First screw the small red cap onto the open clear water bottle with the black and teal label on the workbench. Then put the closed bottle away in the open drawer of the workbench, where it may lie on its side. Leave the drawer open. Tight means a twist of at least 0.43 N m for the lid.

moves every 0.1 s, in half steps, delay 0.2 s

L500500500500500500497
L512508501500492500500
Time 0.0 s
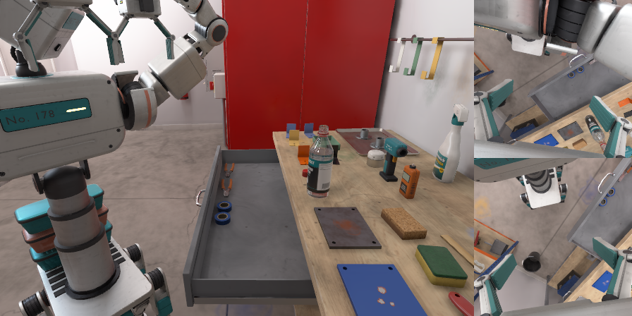C523 R414513405500600500573500568144e347476363 L434513464500600500573500568144e477491523

L530520503500480500492
L561540507500460500500
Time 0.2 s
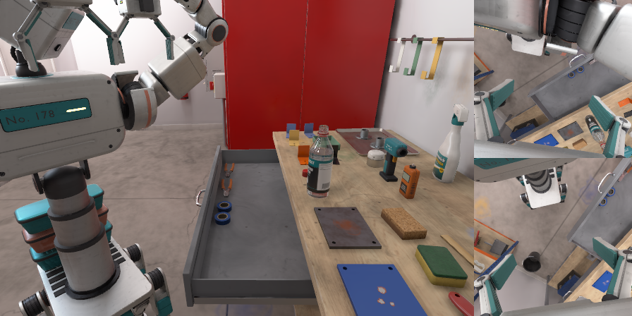C523 R414513405500600500573500568144e347476363 L434514464500600500572500569141e477491523

L593558510500438500493
L617574512500422500500
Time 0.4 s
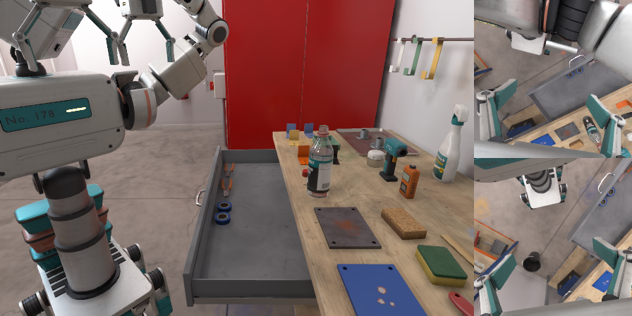C523 R414513405500600500573500568144e347476363 L438516465500600500566500575134e479494525

L634584514500412500493
L640588516500408500500
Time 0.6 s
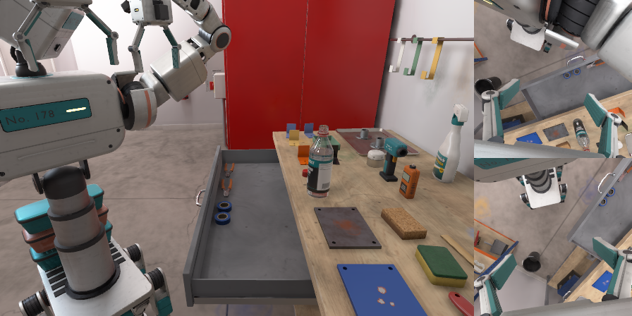C523 R414513405500600500573500568144e347476363 L449523466499600499545501589123e481499529

L642592516502406498492
L644592515502404498500
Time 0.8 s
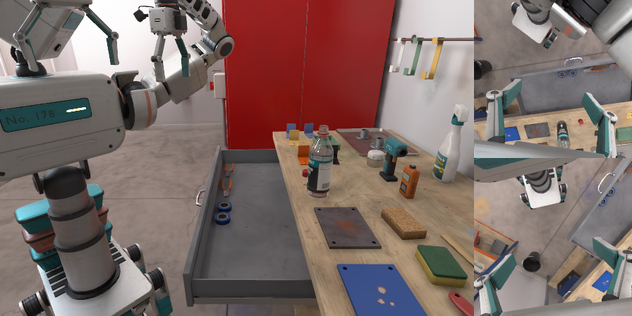C523 R414513405500600500573500568144e347476363 L457528467499600499527501596119e483506535

L644592515502402498493
L646590519502402498500
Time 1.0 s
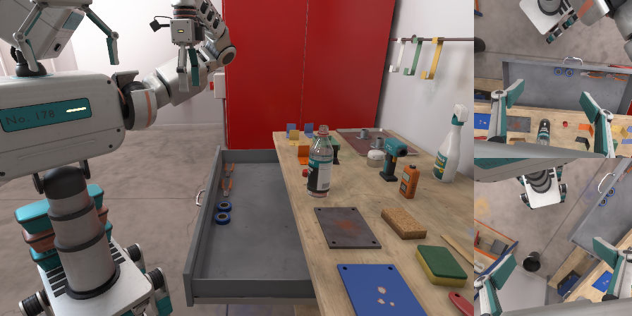C523 R414513405500600500573500568144e347476363 L469536468499600500501500600111e484513539

L647586525502402498492
L647582531502400496500
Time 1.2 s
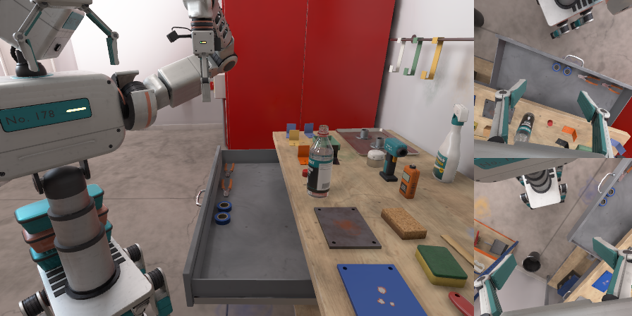C523 R414513405500600500573500568144e347476363 L480543469499600500474500597104e485519542

L646576537502398496492
L642572542502394496500
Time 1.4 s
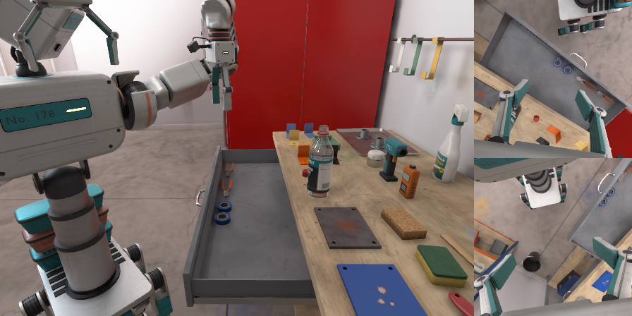C523 R414513405500600500573500568144e347476363 L492549471498600500449499586096e486525545

L639566546502390496492
L635560552502388496500
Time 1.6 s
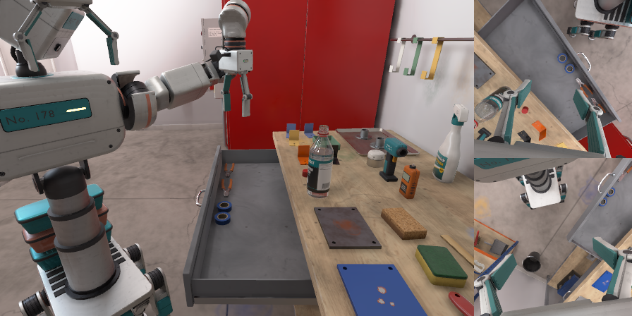C523 R414513405500600500573500568144e347476363 L506556475499600500422499563083e486529546

L633554556502386496492
L632552561500386496500
